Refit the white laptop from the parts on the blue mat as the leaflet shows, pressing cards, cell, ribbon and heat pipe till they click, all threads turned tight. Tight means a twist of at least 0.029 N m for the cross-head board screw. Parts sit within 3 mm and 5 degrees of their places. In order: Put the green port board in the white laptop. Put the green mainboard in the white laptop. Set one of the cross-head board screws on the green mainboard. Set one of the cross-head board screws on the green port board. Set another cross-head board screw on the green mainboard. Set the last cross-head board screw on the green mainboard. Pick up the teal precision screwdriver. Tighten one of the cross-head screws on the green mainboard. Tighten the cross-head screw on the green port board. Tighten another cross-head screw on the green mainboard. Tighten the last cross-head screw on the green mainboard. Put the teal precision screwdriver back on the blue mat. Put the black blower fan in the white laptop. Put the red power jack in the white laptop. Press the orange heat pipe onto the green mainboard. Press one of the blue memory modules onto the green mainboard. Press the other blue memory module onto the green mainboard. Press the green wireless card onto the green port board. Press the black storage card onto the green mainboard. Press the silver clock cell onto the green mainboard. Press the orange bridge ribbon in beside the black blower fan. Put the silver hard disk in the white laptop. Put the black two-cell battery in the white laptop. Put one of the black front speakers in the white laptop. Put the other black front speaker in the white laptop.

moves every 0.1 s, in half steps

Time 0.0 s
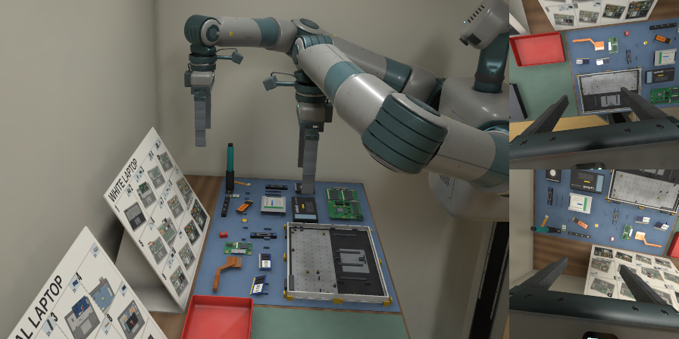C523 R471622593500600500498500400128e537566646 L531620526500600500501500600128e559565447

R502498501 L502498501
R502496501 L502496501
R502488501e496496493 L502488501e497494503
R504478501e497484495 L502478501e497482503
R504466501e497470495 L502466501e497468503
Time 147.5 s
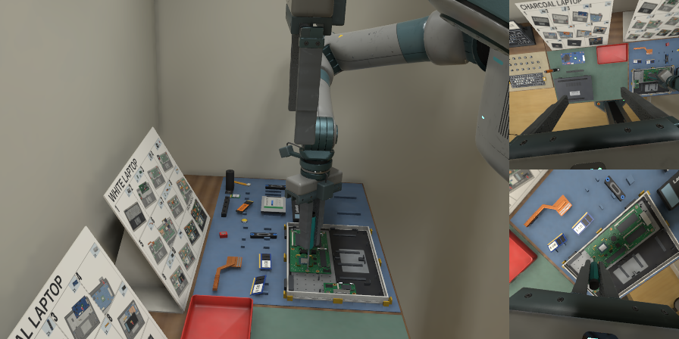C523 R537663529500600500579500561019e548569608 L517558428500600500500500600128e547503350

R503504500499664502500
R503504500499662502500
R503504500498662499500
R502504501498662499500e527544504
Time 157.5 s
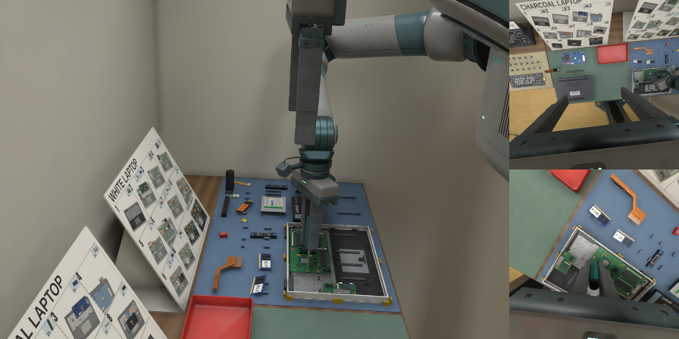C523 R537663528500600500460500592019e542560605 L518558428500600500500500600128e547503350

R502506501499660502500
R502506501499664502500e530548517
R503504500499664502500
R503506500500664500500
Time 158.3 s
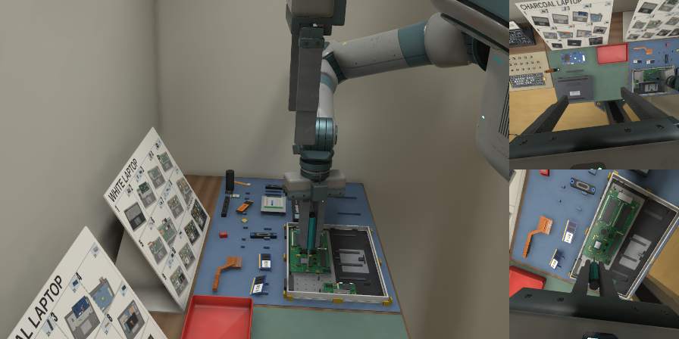C523 R537663529500600500598500521019e551575609 L517558428500600500500500600128e547503350

R503504500499666502500
R502506501498664499500
R502506501498664499500
R503506500498666499500
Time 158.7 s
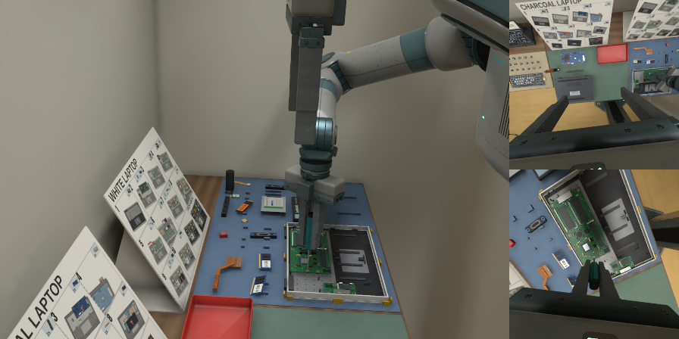C523 R537663529500600500570500429019e556582610 L517558428500600500500500600128e547503350

R503506500500666500500e528544500
R503504500500666500500
R503504500499664502500
R503506500499664502500
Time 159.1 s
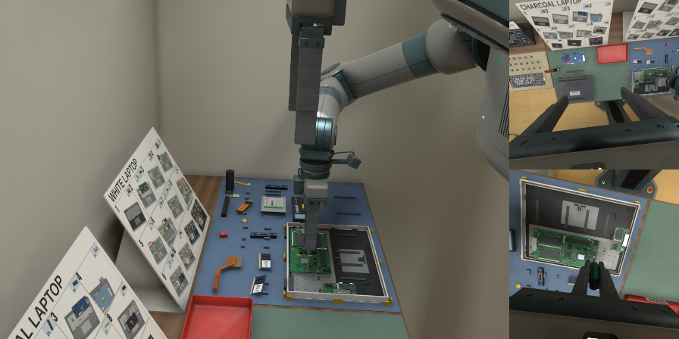C523 R537663529500600500488500401019e560589610 L517558428500600500500500600128e547503350

R503504500499660502500
R503498500500640500500e525538494
R503492500500604500500
R502490501500522500500
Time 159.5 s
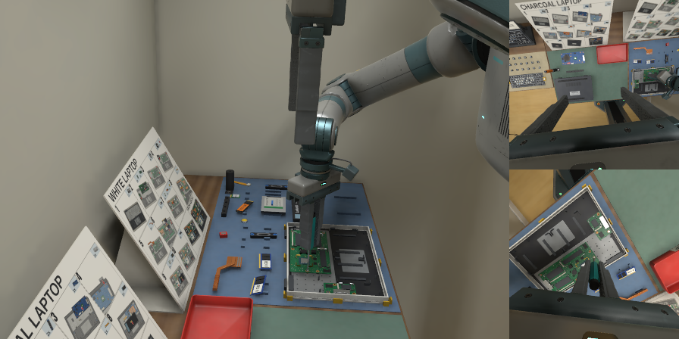C523 R537663528500600500426500433019e564596609 L517558428500600500500500600128e547503350

R503492500500440500500
R502496501500380500500
R503498500500354500500e471454510
R502498501500344500500
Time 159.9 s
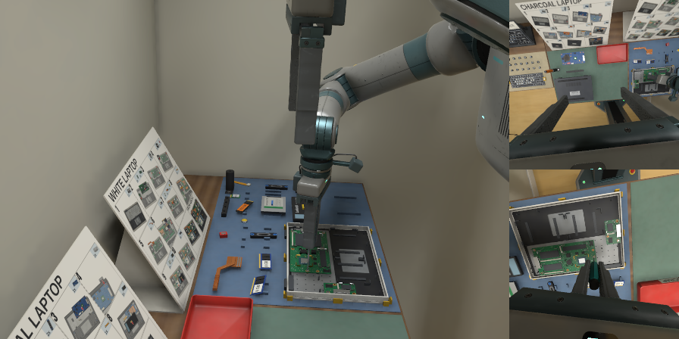C523 R537662529500600500467500406019e562592609 L517558428500600500500500600128e547503350

R502496501500342500500
R502498501500340500500
R503498500500340500500
R503498500500340500500e470454499
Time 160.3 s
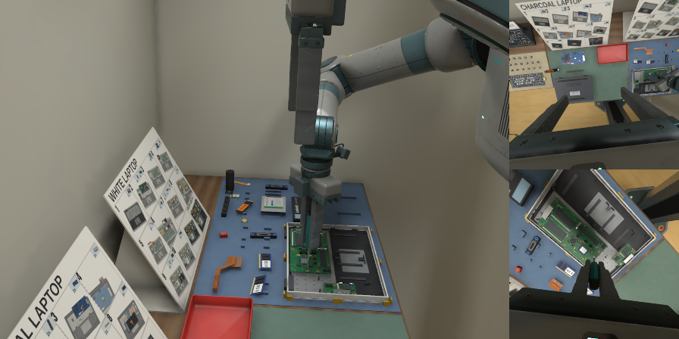C523 R537662529500600500552500414019e558585610 L517558428500600500500500600128e547503350

R503498500500340500500
R502498501500340500500
R502498501500340500500
R502498501500340500500
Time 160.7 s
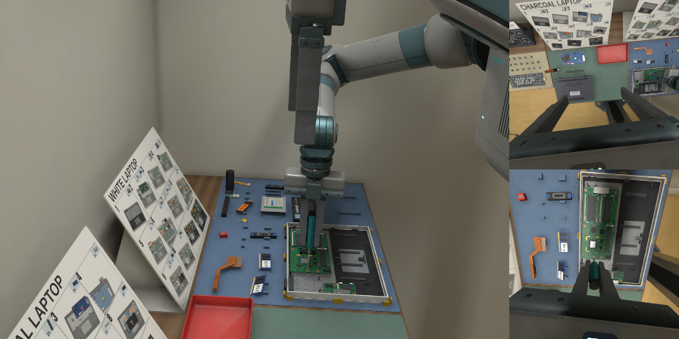C523 R537662529500600500600500497019e553578610 L517558428500600500500500600128e547503350

R501498498500340500500e471456492
R503498500502340501500
R501498498502340501500
R503498500500340500500
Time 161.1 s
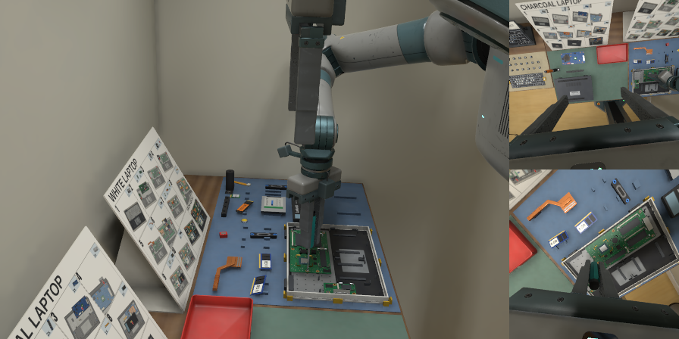C523 R537662529500600500573500568019e549571609 L517558428500600500500500600128e547503350

R503496500500340500500
R503496500500340500500e470450486
R502498501500340500500
R500498500500340500500
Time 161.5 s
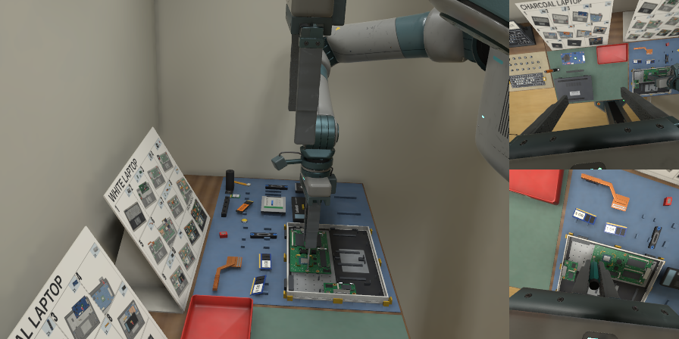C523 R537662529500600500482500598019e545564607 L517558428500600500500500600128e547503350

R501498498500348500500
R501498498500388500500
hold
hold
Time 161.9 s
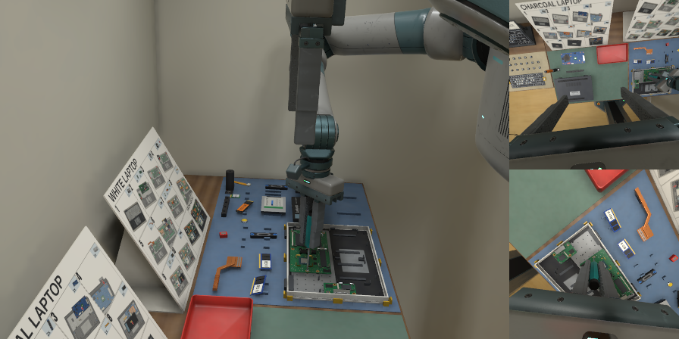C523 R537662528500600500432500573019e541558605 L517558428500600500500500600128e547503350

R503498500500492500500
hold
R503498500
hold
R503502500500486500500
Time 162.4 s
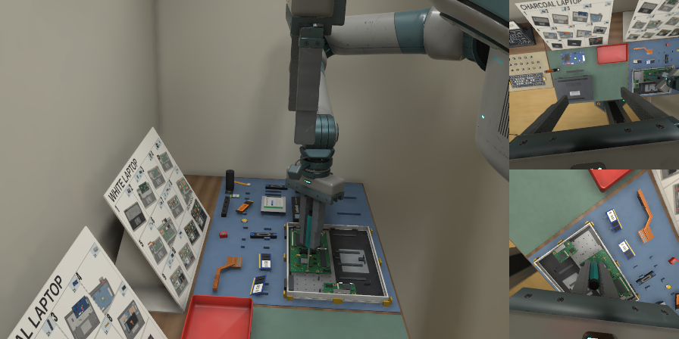C523 R537662529500600500429500571019e541558605 L517558428500600500500500600128e547503350

R503508500500464500500
R502510501500466500500
R502508501500498500500
R502506501500534500500
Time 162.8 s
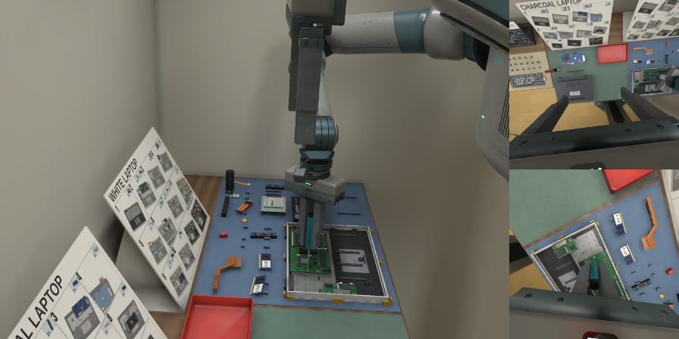C523 R537663529500600500420500561019e540557604 L517558428500600500500500600128e547503350

R502506501500560500500
R502506501500584500500
R502506501500614500500
R502506501500640500500
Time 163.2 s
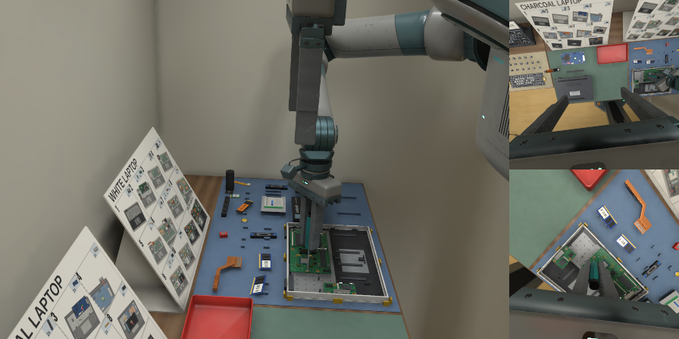C523 R537663528500600500451500587019e542561606 L518558428500600500500500600128e547503350

R502506501500654500500e526546513
R502506501499662502500
R503506500499664502500
R503506500499664502500
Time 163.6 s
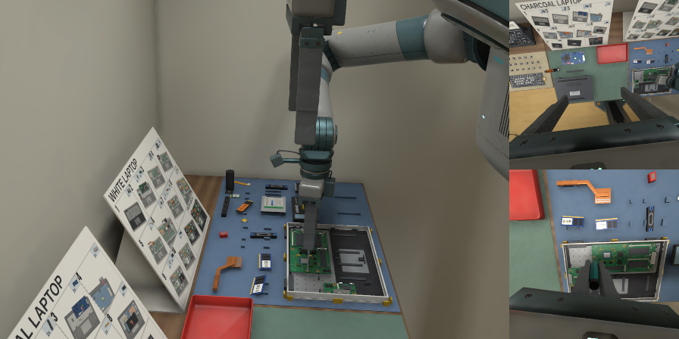C523 R537663529500600500534500594019e547568608 L518558428500600500500500600128e547503350

R502506501500664500500
R502506501500664500500
R502506501500664500500e526544506
R503506500500664500500
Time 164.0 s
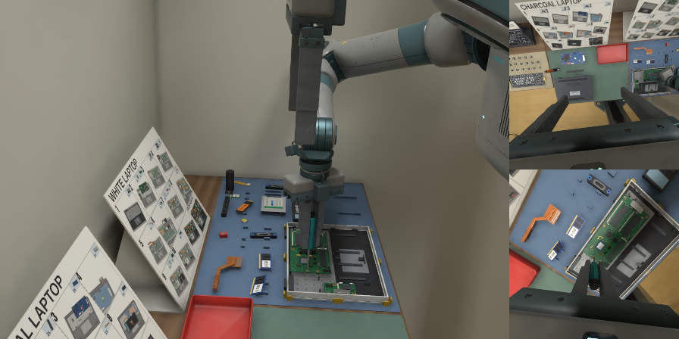C523 R537663529500600500591500542019e551576609 L518558428500600500500500600128e547503350

R503506500499664502500
R503506500499664502500
R503506500499664502500
R503504500500664500500e527544501
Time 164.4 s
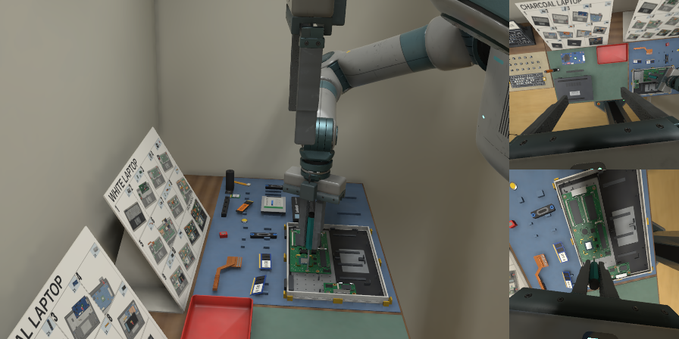C523 R537663529500600500590500456019e556583610 L518558428500600500500500600128e547503350

R503504500500664500500
R503504500500664500500
R503506500499664502500
R503506500499664502500e534548496
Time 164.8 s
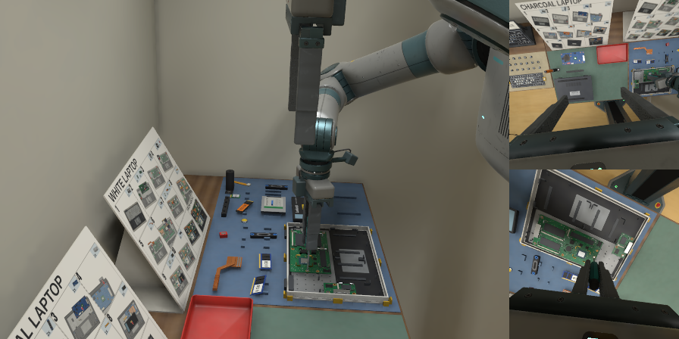C523 R537663528500600501510501401019e560590609 L517558428500600500500500600128e547503350

R503506500499664502500
R503502500497652500500
R502494501497628500500e524530496
R502492501498564499500
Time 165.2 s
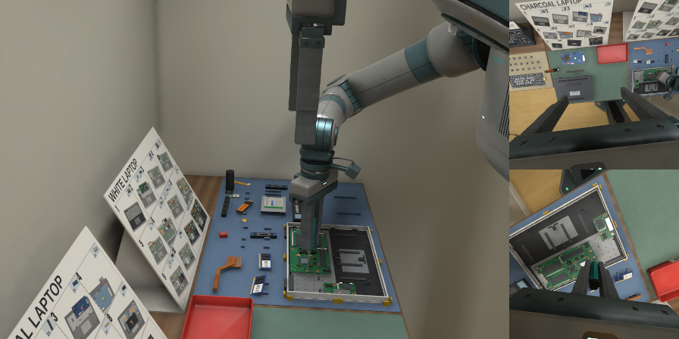C523 R537663529500600500433500426019e565597609 L517558428500600500500500600128e547503350

R503490500500478500500
R503492500500406500500
R503496500500364500500
R503498500500348500500e469454506
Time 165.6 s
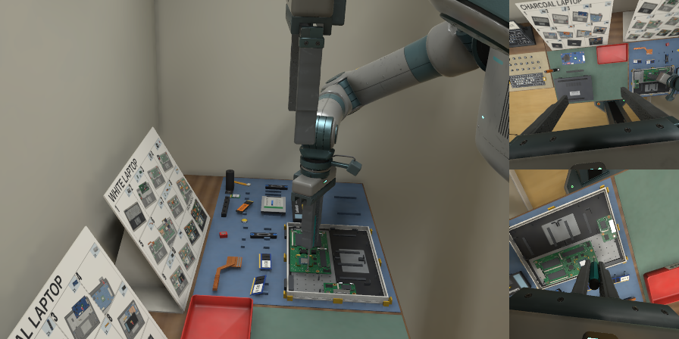C523 R537662528500600500457500410019e563594609 L517558428500600500500500600128e547503350

R502498501500342500500
R502498501500340500500
R502498501500340500500
R502498501500340500500e470454502
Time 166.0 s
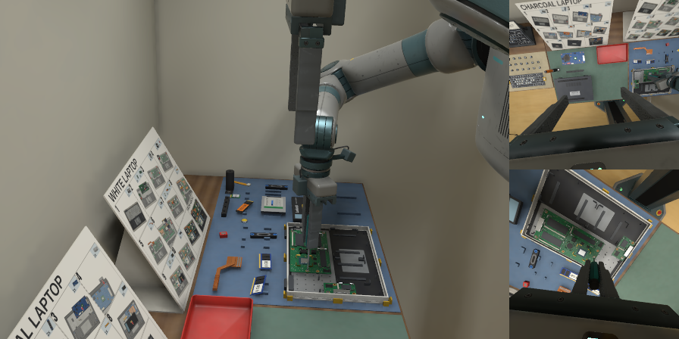C523 R537662529500600500542500409019e559587610 L517558428500600500500500600128e547503350

R503498500500340500500
R503498500500340500500
R503498500500340500500
R500498500500340500500
